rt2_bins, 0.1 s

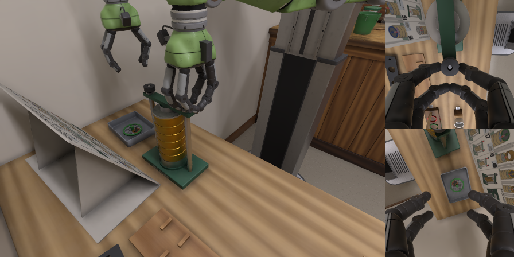R 581 -210 262, 0 0 -100, 97 -24 0, 60, tips 18 -38 147, 18 38 147, -18 38 147, -18 -38 147. L 585 66 240, 0 0 -100, -100 0 0, 23, tips 19 20 146, 18 -20 146, -18 -6 142, -18 6 142. Camera 830 355 464, -51 -61 -60, -75 66 -3

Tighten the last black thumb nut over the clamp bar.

0 128 128 128 128 128 128 132 128 128 128 128 128 128 128 128 128 128 128 128 131 126 128 128 128 83 237 128 128 128 128 128 128 128 128 128 128 128 128
